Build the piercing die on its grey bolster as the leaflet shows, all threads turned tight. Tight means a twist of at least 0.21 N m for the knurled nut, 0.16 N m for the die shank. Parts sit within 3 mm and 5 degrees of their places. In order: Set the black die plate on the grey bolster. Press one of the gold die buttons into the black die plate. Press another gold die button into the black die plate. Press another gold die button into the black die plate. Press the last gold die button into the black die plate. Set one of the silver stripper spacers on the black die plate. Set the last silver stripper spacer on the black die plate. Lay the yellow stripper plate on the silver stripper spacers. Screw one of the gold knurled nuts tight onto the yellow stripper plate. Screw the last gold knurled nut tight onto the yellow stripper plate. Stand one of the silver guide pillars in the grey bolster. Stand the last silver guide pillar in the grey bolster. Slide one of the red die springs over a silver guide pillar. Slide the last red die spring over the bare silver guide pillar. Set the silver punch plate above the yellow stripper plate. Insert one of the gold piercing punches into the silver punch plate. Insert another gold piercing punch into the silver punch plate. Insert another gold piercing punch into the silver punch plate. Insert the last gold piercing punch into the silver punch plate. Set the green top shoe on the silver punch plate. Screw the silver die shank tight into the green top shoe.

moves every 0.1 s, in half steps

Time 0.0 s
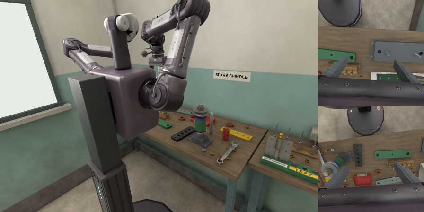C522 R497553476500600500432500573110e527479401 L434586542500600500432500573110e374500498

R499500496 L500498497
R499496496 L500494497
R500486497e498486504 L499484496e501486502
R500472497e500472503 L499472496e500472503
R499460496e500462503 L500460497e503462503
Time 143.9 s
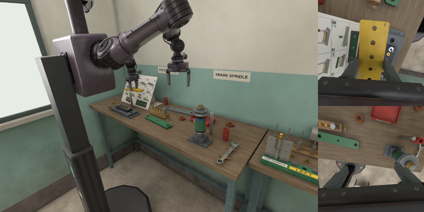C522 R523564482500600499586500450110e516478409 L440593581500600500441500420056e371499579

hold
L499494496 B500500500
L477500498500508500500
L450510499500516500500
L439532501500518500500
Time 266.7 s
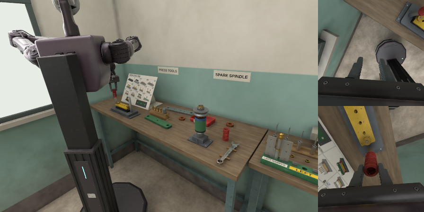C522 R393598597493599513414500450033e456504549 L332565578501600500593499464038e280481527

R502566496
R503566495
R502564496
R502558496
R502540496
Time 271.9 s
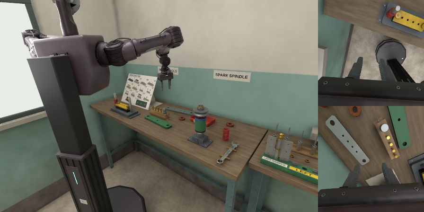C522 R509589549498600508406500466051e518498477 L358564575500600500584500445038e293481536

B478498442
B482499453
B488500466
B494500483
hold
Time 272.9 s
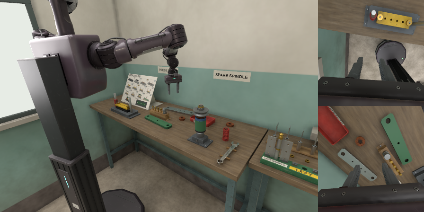C522 R519589526499600508402500478051e518498449 L372564572500600500576500435038e306481541

hold
R497500500
hold
R499498498
R512502480
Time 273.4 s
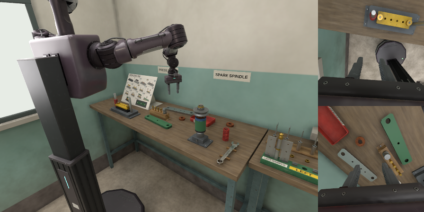C522 R519589526499600508402500478051e518498450 L372565572500600500576500435038e306481541

R531508456
R549514434499500498500
R562518421497498500500
R568522416
R568520416497498500500
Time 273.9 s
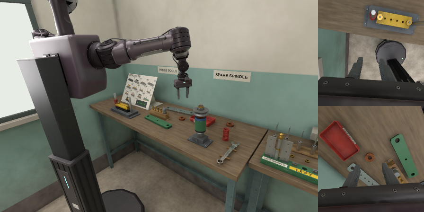C522 R533594509498600506403500477051e520502435 L372564572500600500576500435038e306481541

R567520414e498510457
R565520415e497512458
R565518418499500498500e497522458
R565520415496498498500
R567520414
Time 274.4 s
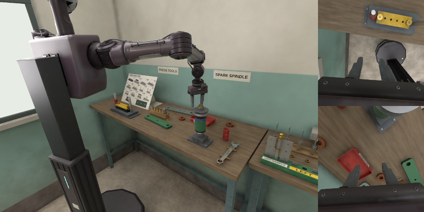C522 R554600484499600504403500476051e519507422 L372564572500600500576500435038e306481541

R565518418
R564520417497500497500
R565520415496498498500
R565518415
R565518418
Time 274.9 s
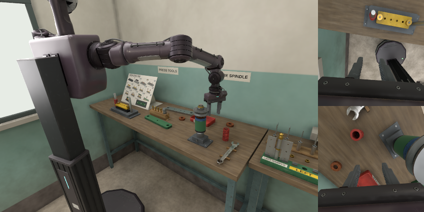C522 R573606461499600502403499475051e518509418 L372564572500600500576500435038e306481541

R563524420497500497500
R559532423e508522535
R541540446497498500500e507530543
R516548472e505528540
R505530493
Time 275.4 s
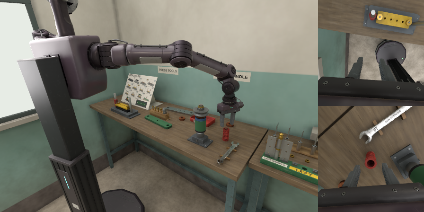C522 R585617447499600500404499474051e520515426 L373564572500600500576500435038e306482541

R497512497
R496500498
hold
hold
hold
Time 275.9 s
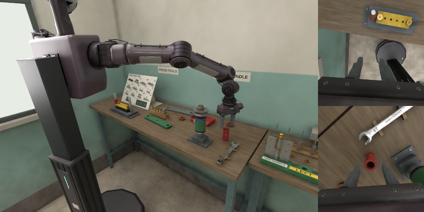C522 R585618447499600500403499474051e520516426 L372564572500600500576500435038e306481541

hold
R496496501
hold
hold
hold
hold
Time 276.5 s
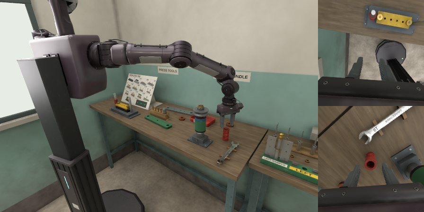C522 R585618448499600500403499474051e520515426 L372564572500600500576500435038e306481541

R497516503500502497500
R498536504
R497538503
R497530500
R497516500
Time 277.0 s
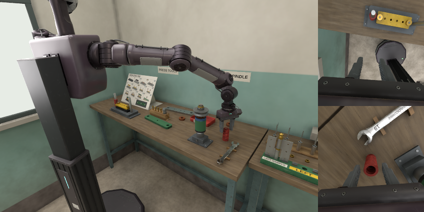C522 R585626448500600500403500475051e519519429 L373564572500600500576500435038e306481541

hold
R496496498
R496496498500500500460
R496496498500500500460
R497498500500500500460
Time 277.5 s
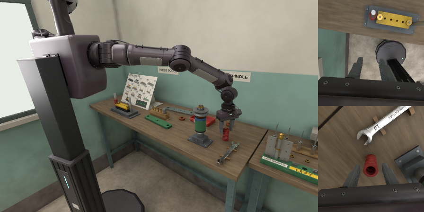C522 R585626448500600500403500475051e519520430 L372564572500600500576500435038e306481541

hold
R496498498500500500460
R496496498500500500468
hold
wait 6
R496494498
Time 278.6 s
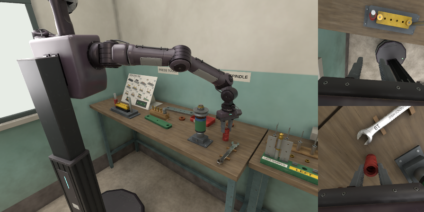C522 R585627448500600500403500475031e519520430 L372564572500600500576500435038e306481541

hold
hold
hold
R494466502
R489436509
R474426534
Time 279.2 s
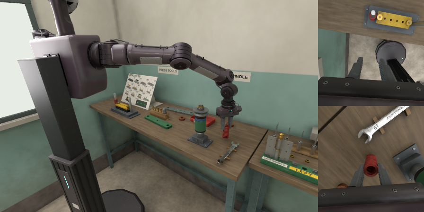C522 R584620449500600500403500475031e519516426 L373564572500600500576500435038e306481541

R459430560500498500500
R450436575
R448442579
R450444580500498500500
R450444580
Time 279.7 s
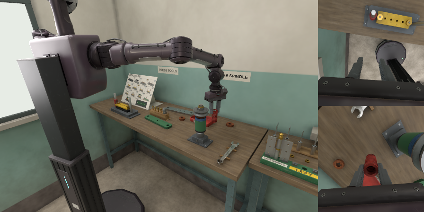C522 R572603469501600500404501473031e519511422 L372564572500600500576500435038e306481541

R448444579
R450446575e504480530
R457456561
R467468545500498500500
R482482522
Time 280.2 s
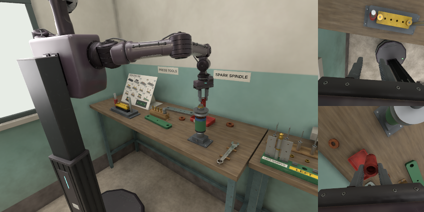C522 R561591487501600500404501472031e520507427 L372564572500600500576500435038e306481542

hold
hold
hold
hold
hold
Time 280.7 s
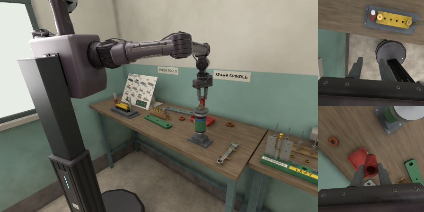C522 R560591487501600500404501472031e520507427 L373564572500600500576500435038e306481542

hold
R497498500
hold
R496498498
hold
hold
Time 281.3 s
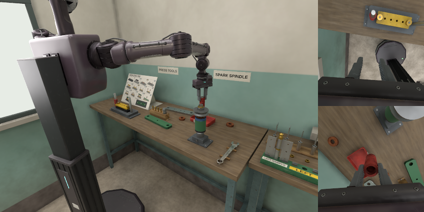C522 R560591488501600500404501472031e520507427 L373564572500600500576500435038e306481542

B502502505
B509506519
B517512537
B523517549
B524518551
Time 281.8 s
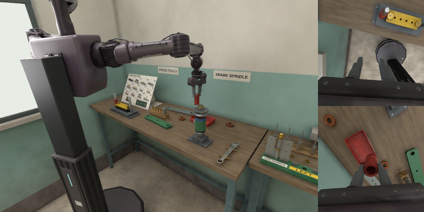C522 R554591511500600500407500463031e519507449 L359564577500600500582500442038e295481541

B519514541
B510508522
hold
hold
hold
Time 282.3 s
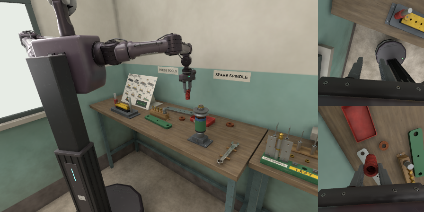C522 R546590531501600500410501456031e517507464 L346564581501600500586499449038e285481539

hold
hold
hold
hold
hold
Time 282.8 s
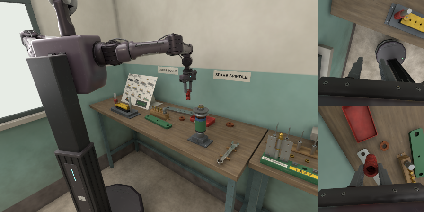C522 R546591532501600499410501456031e517507465 L346565582500600499586499449038e286481540

hold
R495496497
R468494508
R436490516500498500500
R410484520e499490498 L494502502
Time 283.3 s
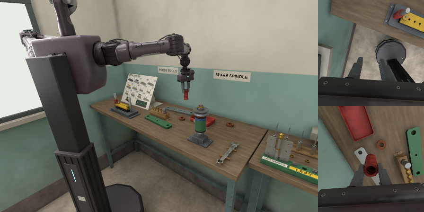C522 R540590533501600500410501455031e517507464 L347564581500600500586500449038e286481540

R396482521e499486506
R391480522500498500500e498486517
R393482521e496482529
R394484522500498503500e495476532
R393484524e493476542
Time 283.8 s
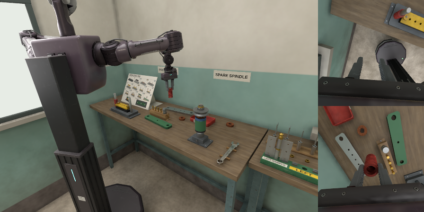C522 R511586539501600500411501454031e516502467 L347564581500600500586500449038e286481540

R393482524500498500500e491474546
R393482524e486464553
R393482524501498502500e481466559
R393482521e475466564
R394484520498498501500e471462568
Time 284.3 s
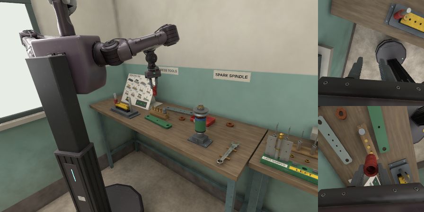C522 R482582546501600500412501453031e512494481 L346564581500600500586500449038e286481540

R395482524e466466572
R395484524501498502500e462478573
R394484522e456480572
R394482522501498502500e443468573
R396484521e436468571
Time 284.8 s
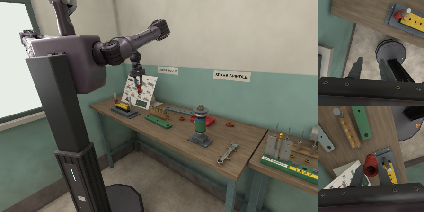C522 R456578552500600500413500451031e500485500 L346564581500600500586500449038e286481540

R398490521500498500500e436486571
R406502521e438498566
R438524512501498502500
R474538503
R497528500
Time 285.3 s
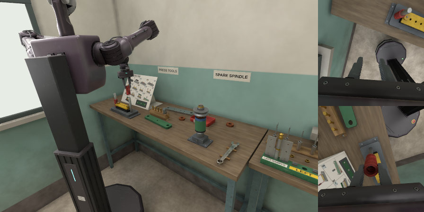C522 R432582557500600500413500450031e488485514 L346565582501600500586499449038e286481540

hold
hold
hold
hold
hold
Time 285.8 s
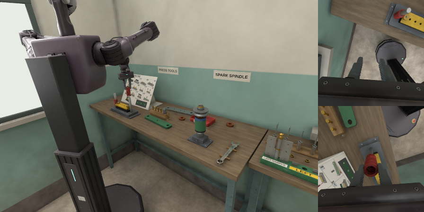C522 R433583557500600501413500450031e488486514 L346564581500600500586499449038e286481540

hold
R503498497
hold
R503498497
hold
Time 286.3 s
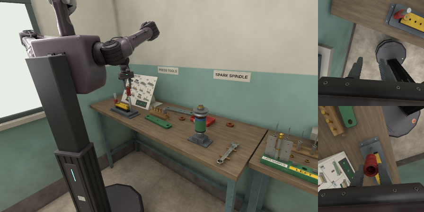C522 R433583557500600501413500450031e488486514 L346565581500600500586499449038e286481540

hold
R500504500
R498508501499500498500
R500508500
R502508499
R500508497
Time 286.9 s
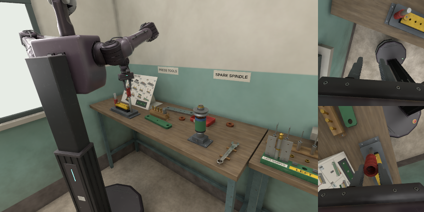C522 R433586558500600500414500450031e487487516 L346565582500600500586499449038e286481540

R502508496
R502510496
R500514497
R500530497
R500550497
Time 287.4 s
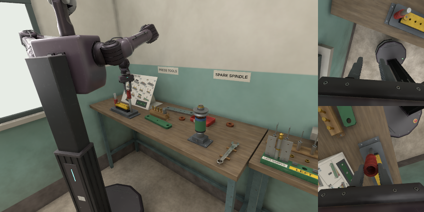C522 R433591558500600500413500450031e486490517 L346564581500600500586499449038e286481540

R502564496e493534516
R503568497e488534517
R502568499e488536517
R500566497e490542516
R502564496e489540515
